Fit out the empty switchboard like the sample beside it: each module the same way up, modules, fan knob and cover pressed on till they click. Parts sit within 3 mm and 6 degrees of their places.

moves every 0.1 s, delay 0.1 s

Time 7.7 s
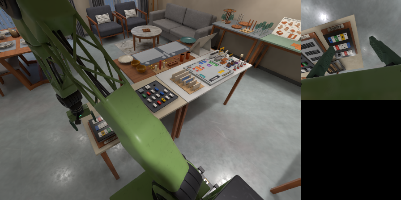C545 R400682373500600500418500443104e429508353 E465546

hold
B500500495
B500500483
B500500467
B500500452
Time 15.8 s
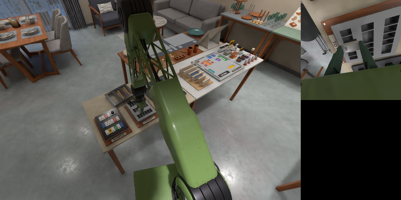C548 R479726417500600500444500583043e485547408 E489549

R493505490
R497504496500500500500
hold
hold
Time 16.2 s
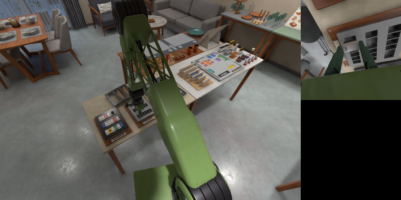C548 R477727413500600500444500583043e480548406 E489549

hold
R501511500
R501521500
R501521501
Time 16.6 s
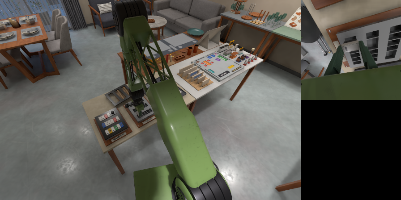C548 R477732413500600500444500583043e479553408 E489549

R500514500
R500511499
R500512500
R501513500
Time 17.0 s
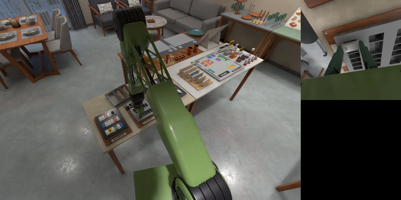C548 R477737413500600500444500583043e478557410 E489549

R501514500
R500515500
hold
R500506501500501500504
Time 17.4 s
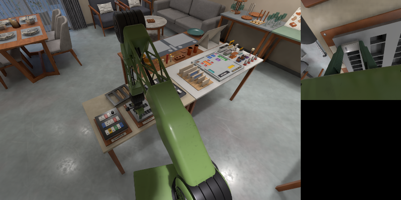C548 R477739413500600500444500583043e477560412 E489549

R500500501
R500499501
hold
hold
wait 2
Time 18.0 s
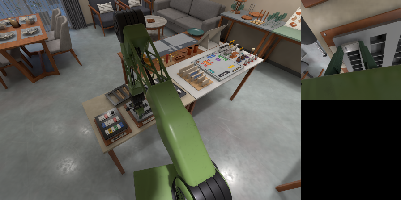C548 R477739413500600500445500583044e478560412 E489549

R500499501500500499510
R500499501500500499509
hold
hold
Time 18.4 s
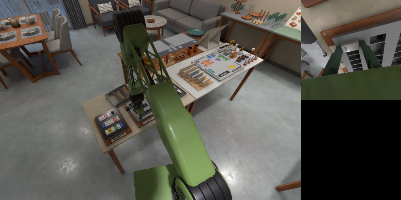C548 R477738413501600500445500583053e477559411 E489549

R502492501500500500507
R505479503
R516474512
R531481524
